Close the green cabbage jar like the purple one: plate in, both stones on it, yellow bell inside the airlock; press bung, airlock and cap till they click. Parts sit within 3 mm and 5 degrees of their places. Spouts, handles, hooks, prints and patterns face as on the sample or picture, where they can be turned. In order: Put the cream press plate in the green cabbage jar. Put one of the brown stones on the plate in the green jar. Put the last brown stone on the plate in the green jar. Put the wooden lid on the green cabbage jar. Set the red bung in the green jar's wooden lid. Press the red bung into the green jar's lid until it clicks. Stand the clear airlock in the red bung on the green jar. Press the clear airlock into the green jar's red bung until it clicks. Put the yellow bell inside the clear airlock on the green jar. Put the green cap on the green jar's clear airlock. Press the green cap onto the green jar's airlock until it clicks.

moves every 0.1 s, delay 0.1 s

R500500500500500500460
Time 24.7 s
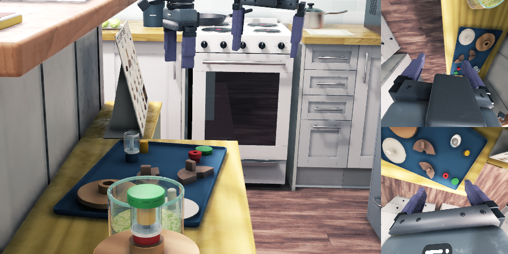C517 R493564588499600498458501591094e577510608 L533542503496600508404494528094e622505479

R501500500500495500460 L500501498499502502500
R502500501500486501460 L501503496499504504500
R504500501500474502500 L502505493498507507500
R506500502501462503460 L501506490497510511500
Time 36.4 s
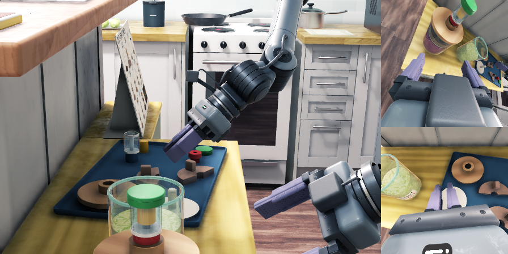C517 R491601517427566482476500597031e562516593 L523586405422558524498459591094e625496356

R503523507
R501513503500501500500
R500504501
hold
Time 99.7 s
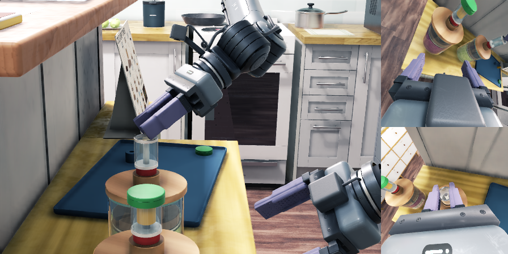C517 R480568465425557467460500591025e523513566 L523586405422558524498459591094e625496356

hold
R503495510500501500518
R506490521500503500500
R503491537500505500500
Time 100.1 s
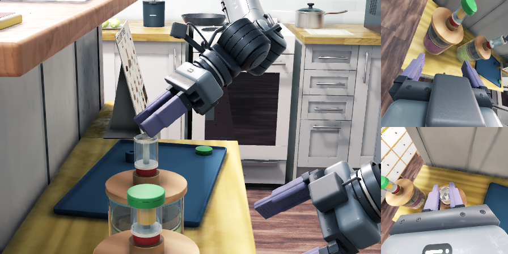C517 R481566468424557468461500592025e523512569 L523586405422558524498459591094e625496356

R498493548500507500500
R495497554500508500500
R495501555500509501500
R495507554500509501500e516486529
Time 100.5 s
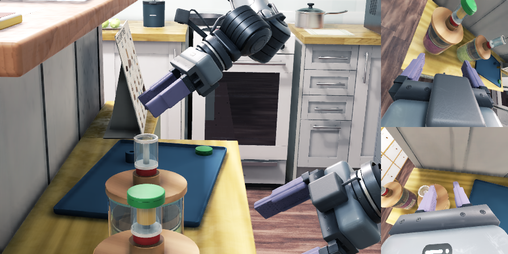C517 R481563486422557475469500595043e527507580 L523586405422558524498459591094e625496356

R496512553500509500500e517485528
R495515553500508500500e518486525
R496519552500508500500
R496520551500509500500
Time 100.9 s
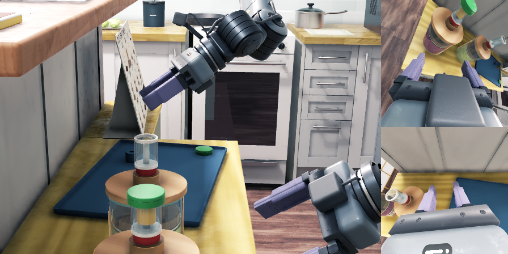C517 R478568510419557485482500598043e535501593 L523586405422558524498459591094e625496356

R496519550500509500500
R496519551501508500500
R496520552501508500500
R496520551500509500500e510491510
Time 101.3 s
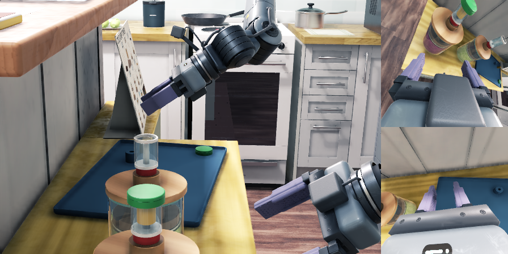C517 R476577533418557496495500600043e543497601 L523586405422558524498459591094e625496356

R496519550500509500500
R496519551500508500500
R497520551500508500500
R497520551500509500500
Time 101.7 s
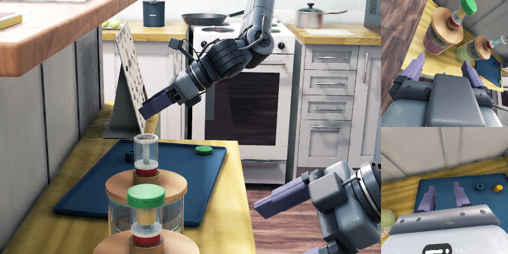C517 R474585556418556507508500600043e548493605 L523586405422558524498459591094e625496356

R496519550500509500500
R496519551500508500500e502500501
R497520551500508500500
R496519550500508500500
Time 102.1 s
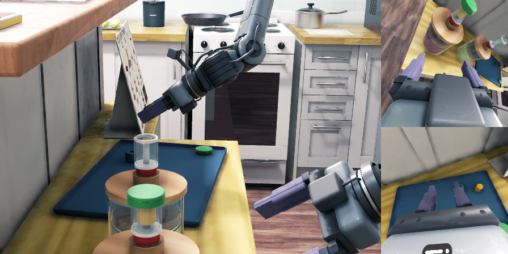C517 R472594579419556517521500598043e551493606 L523586405422558524498459591094e625496356

R497520550500509499500
R497521549500509500500
R498522544500508500500
R499522530500505500500
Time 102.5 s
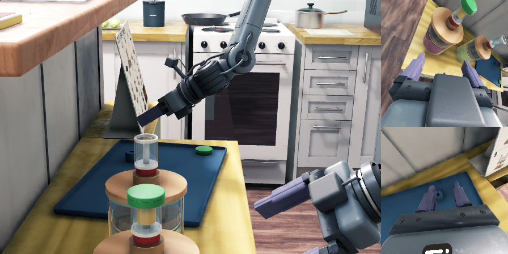C517 R470605604422556529535501594043e551498604 L523586405422558524498459591094e625496356

R499518515501503500500
R500511505
R500504501
hold
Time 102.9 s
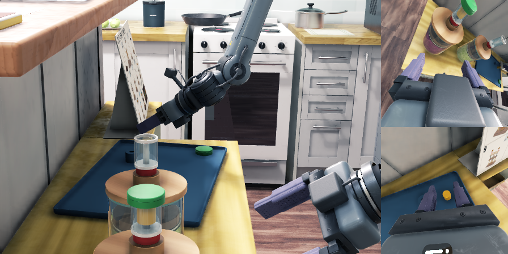C517 R470611610424556532539500592043e550502601 L523586405422558524498459591094e625496356

hold
hold
R497510501
R495519502
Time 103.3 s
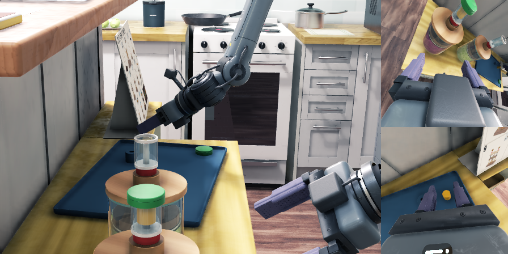C517 R469613610424556532539500592043e550503599 L523586405422558524498459591094e625496356

R495518500
R496512501499501500500
R498506502
hold
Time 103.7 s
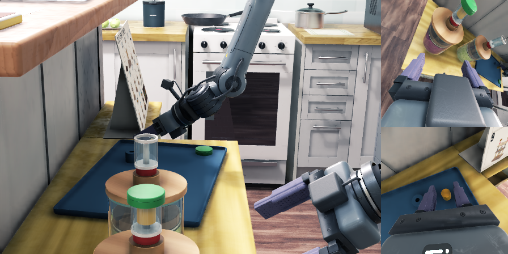C517 R467619611424556532539501592043e548508595 L523586405422558524498459591094e625496356

hold
R500500500500500500478
hold
hold
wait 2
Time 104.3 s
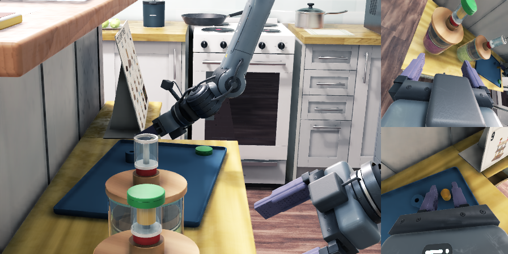C517 R467619611424556532540501592023e548509594 L523586405422558524498459591094e625496356

hold
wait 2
R500489497e498487509
R501477492500499500500
R501471480501496500500
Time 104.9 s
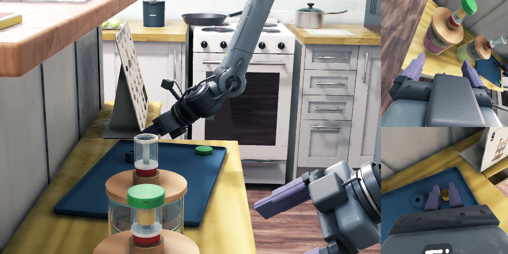C517 R468617610424556532539501592023e548507596 L523586405422558524498459591094e625496356

R502471464500493500500
R502474454500492500500
R502476453500492500500
R503477452500492500500
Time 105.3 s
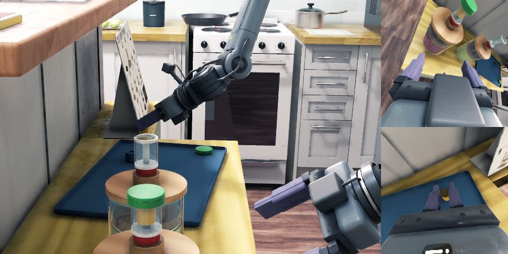C517 R469605596422556526531500595023e549497603 L523586405422558524498459591094e625496356

R503478452500492500500
R503478451500492500500e495494501
R502478452500492500500e494495500
R502478452499492501500e495497499
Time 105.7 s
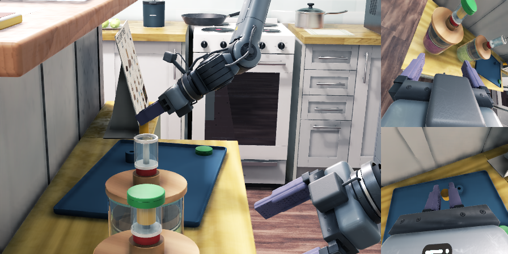C517 R471593572419557515518500598023e548493605 L523586405422558524498459591094e625496356

R503478452499491501500e494499498
R503478452500492500500
R503478452500492500500
R503478452500492500500
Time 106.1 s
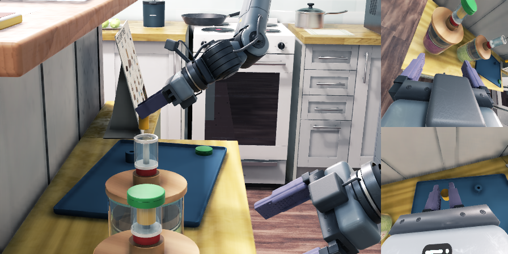C517 R472584553418556506507500600023e546493604 L523586405422558524498459591094e625496356

R503478452500492500500
R503477451500492500500e486504491
R503477452500492501500e484505489
R504478452500492501500e484507487
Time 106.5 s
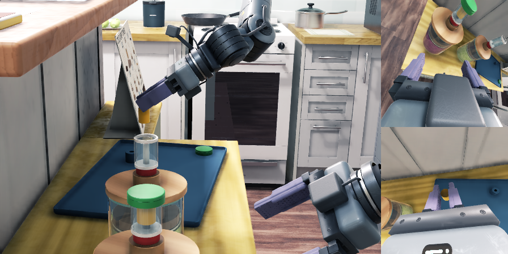C517 R474574531418557496495500600023e541495601 L523586405422558524498459591094e625496356

R504478452499492500500e484507485
R503478452499492500500e483507484
R503479452500492500500e481508481
R504481450500492500500e480509477
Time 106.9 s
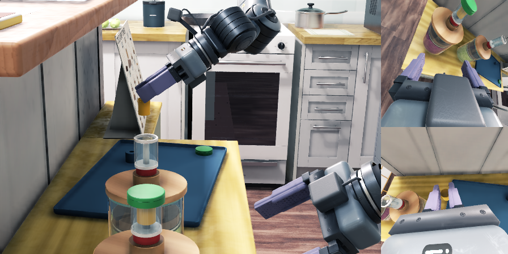C517 R476564510419556485483501598023e534498594 L523586405422558524498459591094e625496356

R504484449500492500500e480510474
R505490448500492500500e480511471
R505494448500492500500
R504498448500492500500
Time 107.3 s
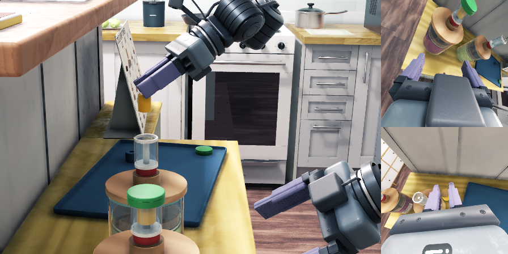C517 R478557487421556475470500596023e525503582 L523586405422558524498459591094e625496356

R504502452500492500500
R504506465499494500500
R502508479
R501506491500499500500
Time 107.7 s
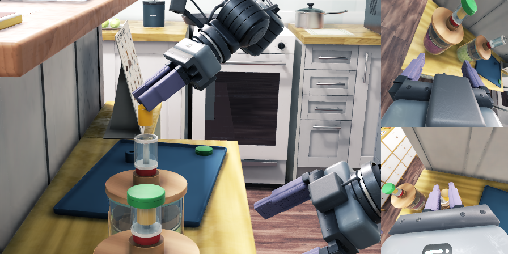C517 R480558467424556467460501592023e520508569 L523586405422558524498459591094e625496356

hold
hold
hold
R500500500
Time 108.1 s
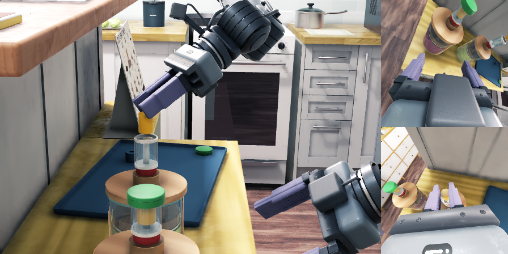C517 R480559465425556466459501591023e520509567 L523586405422558524498459591094e625496356

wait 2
R500503500
R500505499
R500507499
R500509500
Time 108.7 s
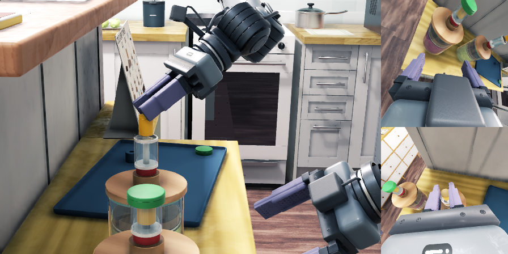C517 R480561465425556466459501591023e520510567 L523586405422558524498459591094e625496356

R500512500
R500514500
R500512500
R500508500
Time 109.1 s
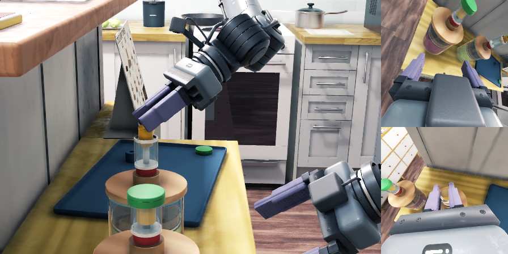C517 R480566465424556466459501591023e521511566 L523586405422558524498459591094e625496356

hold
hold
R500500500
hold
R500500500500500500509
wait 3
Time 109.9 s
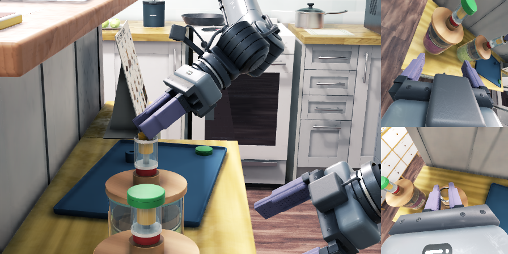C517 R480568465425556466459501591023e522512566 L523586405422558524498459591094e625496356

hold
hold
hold
hold
R505492506500501500535
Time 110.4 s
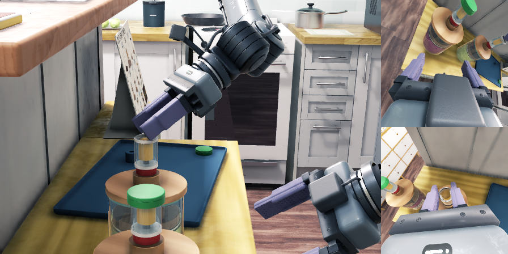C517 R480568465425556466459501591032e522512566 L523586405422558524498459591094e625496356

R510486514500503500500
R511496530500506500500
R510510545500509499500
R510516553500511499500
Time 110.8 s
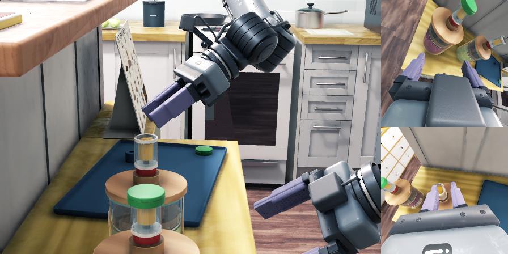C517 R484566474423556471465501594034e522510568 L523586405422558524498459591094e625496356

R510518553500511500500e526508523
R510519552501511500500e536512526
R510518553501511499500e538508527
R510518553500510500500e538503528
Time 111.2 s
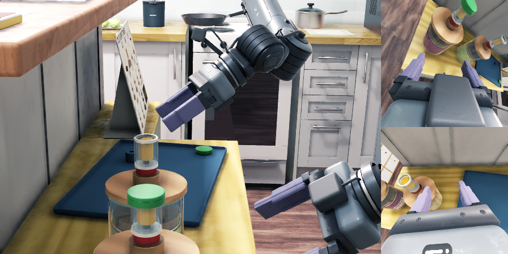C517 R489574501420558486483501599067e537513582 L523586405422558524498459591094e625496356

R510518553500510500500e532498525
R511518552500510499500e530495522
R510517552500511500500e529494521
R511518552500511500500
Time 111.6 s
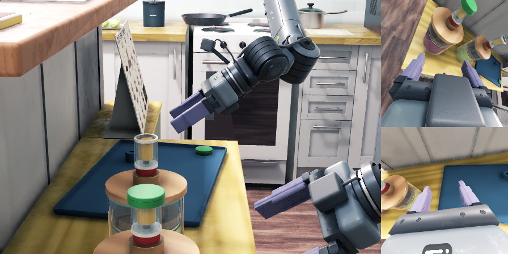C517 R492581521419558497497501600067e548512591 L523586405422558524498459591094e625496356

R511518552500510499500
R510517552500510499500
R510518553501510499500
R511518551500510500500
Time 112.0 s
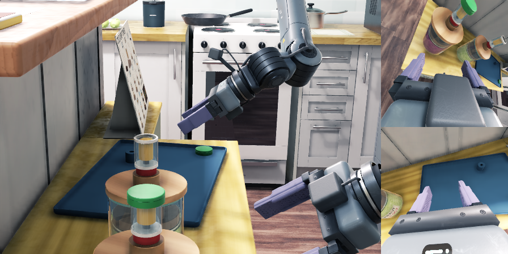C517 R497589545420559510513501599067e557507599 L523586405422558524498459591094e625496356

R511518551500511500500e509490510
R511517552500511499500e507489509
R511517552500510499500e508489509
R512518553500510499500e508491507
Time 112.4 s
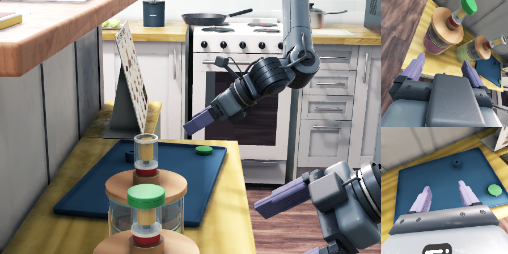C517 R501597568423559522529501596067e561503604 L523586405422558524498459591094e625496356

R512518552500510499500
R511517551501511499500
R511518551501511499500
R512520550500510499500
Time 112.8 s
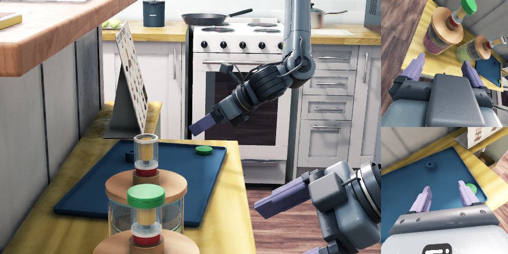C517 R506605591428560535544500590067e565499606 L523586405422558524498459591094e625496356

R511520546500509499500
R507520531500507499500
R503518515500504500500
R502512505500502500500
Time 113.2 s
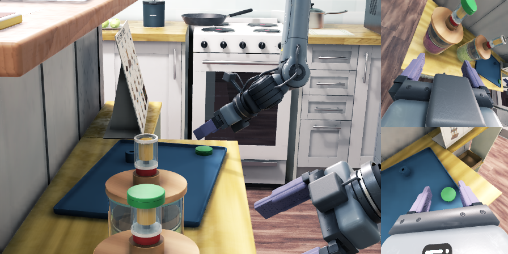C517 R510615609433560543554500584067e567502605 L523586405422558524498459591094e625496356

hold
R500500500
hold
hold
R497511502
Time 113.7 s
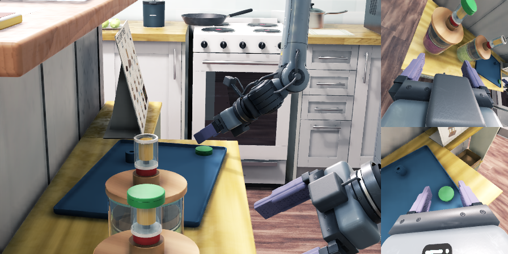C517 R510616609433560544555500584067e567503605 L523586405422558524498459591094e625496356

R494521504500500499500
R494520502
R496514502
R499508502
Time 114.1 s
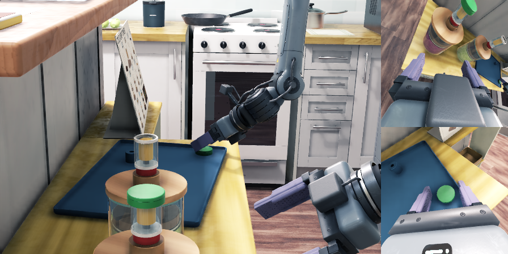C517 R508623610434561544555500584067e565508600 L523586405422558524498459591094e625496356

hold
hold
R500502499499500500500e496499501
R500499500499501500500
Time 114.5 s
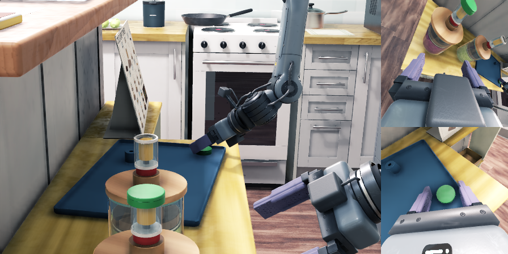C517 R507624611434560545555498583066e565509600 L523586405422557524498459591094e625496356

R500497501499507500500
R500497501498511501500
R499498500498508501500
hold
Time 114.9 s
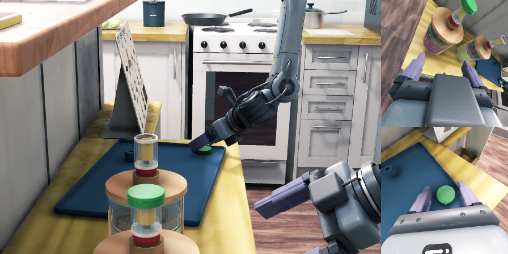C517 R507623612438560550563500578067e564508601 L523586405422558524498459591094e625496356

hold
hold
R500500500500500500487
hold
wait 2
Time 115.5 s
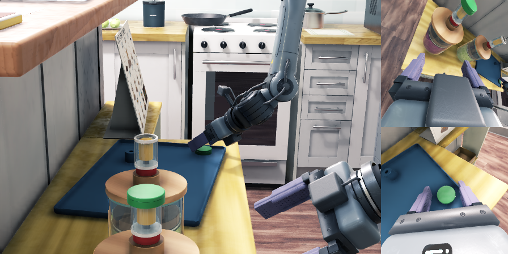C517 R507623612439561551564500576061e564508601 L523586405422558524498459591094e625496356

hold
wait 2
R501502500
R501505500
R501505500500501499500
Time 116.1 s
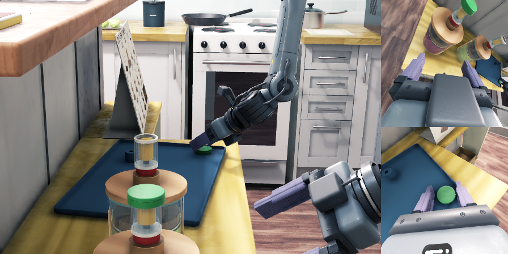C517 R507623612439561551564500576054e564509600 L523586405422558524498459591094e625496356

R500504500
hold
R500501500
hold
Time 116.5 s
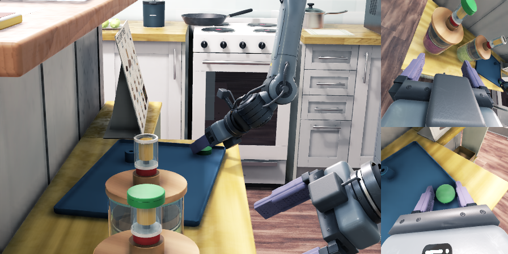C517 R507625612440561552565500576054e564509600 L523586405422558524498459591094e625496356

hold
R500500500500500500489
hold
hold
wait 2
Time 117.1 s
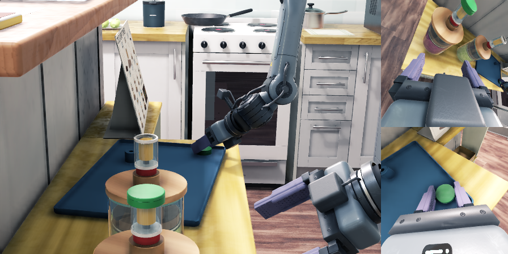C517 R507625612440561552565500576046e564509600 L523586405422558524498459591094e625496356

hold
R499488497
R498476491500499500500
R495471479500495501500
R491471464499491501500
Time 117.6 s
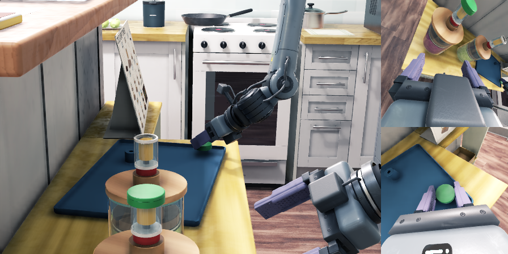C517 R507618609439561551564500577046e564504604 L523586405422558524498459591094e625496356

R490474454499490500500
R489476452499490500500
R489478452499489501500
R488478451499489501500e490501497
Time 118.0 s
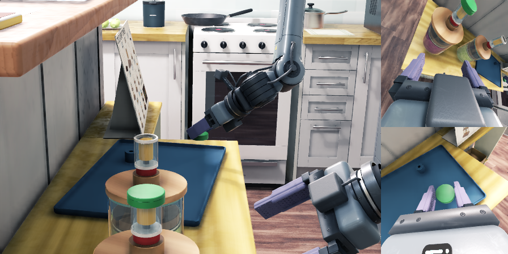C517 R503606589432562540552501586046e563501605 L523586405422558524498459591094e625496356

R489478451499489501500
R488477451499489500500
R490478451499490500500
R490478451499490501500
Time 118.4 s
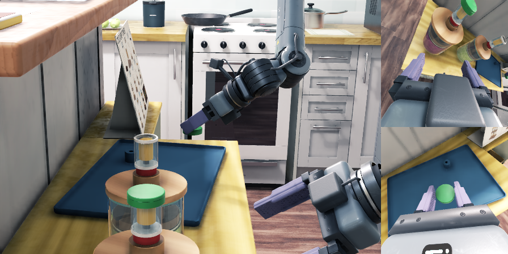C517 R498596567427562527537503593046e559503603 L523586405422558524498459591094e625496356

R489478451499489501500
R489477452499489500500e486505492
R489477452499490500500e484506490
R490477451499490500500e486508488
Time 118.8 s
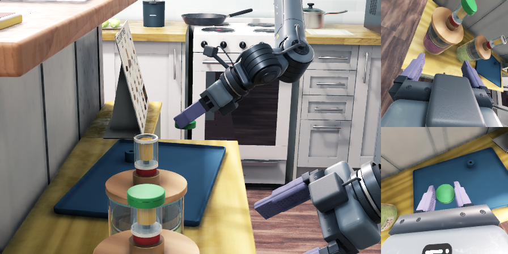C517 R494587548423562516523504597046e555505601 L523586405422558524498459591094e625496356

R491478451499490500500e486508488
R490478452499490501500e485509487
R489477452499490501500e484509486
R490477451499489500500e483507485
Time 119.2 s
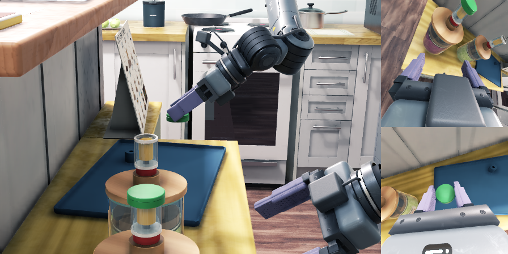C517 R490576524421562501506505600046e547509593 L523586405422557524498459591094e625496356

R491478451499489500500e481506484
R491479451498490500500e480505482
R490482450498490500500
R490485449499489500500
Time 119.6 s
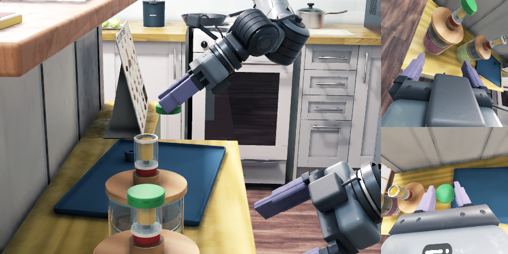C517 R486566502422562488490507599046e538512585 L523586405422558524498459591094e625496356

R490490448499489500500
R490494447499490500500
R491498449499490500500
R492502453498491500500
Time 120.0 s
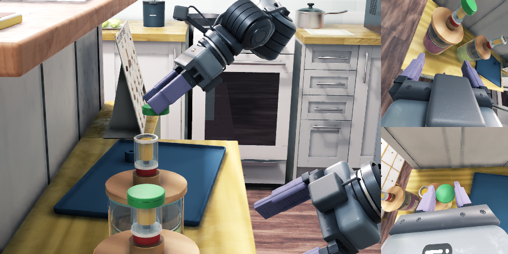C517 R482562481425561477476508597046e533515577 L523586405422558524498459591094e625496356

R495507467499493500500
R498509481
R499508493
R500506499499499500500
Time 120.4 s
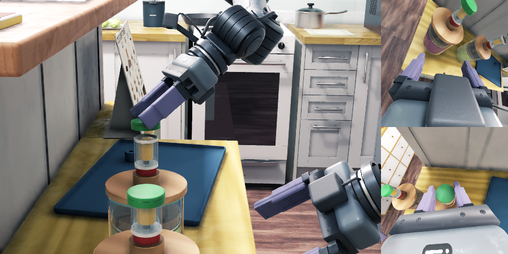C517 R479565465427561468467509594046e531519568 L523586405422558524498459591094e625496356

hold
R500502501
hold
hold
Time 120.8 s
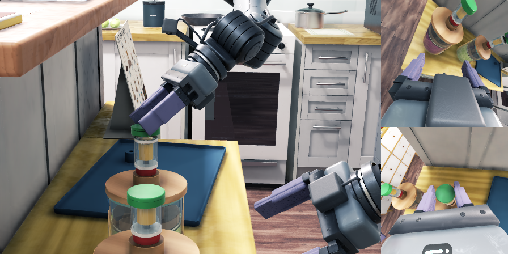C517 R479566465428561467466510594046e532519569 L523586405422558524498459591094e625496356

hold
R500502500
R501503500
R501503500501500499500
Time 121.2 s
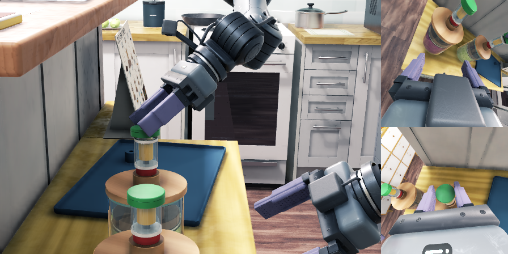C517 R479567465427561467466510594046e532519569 L523586405422558524498459591094e625496356

R501502499501500500500
R500501498505496502500
R501501498509493504500
R500503499506495503500
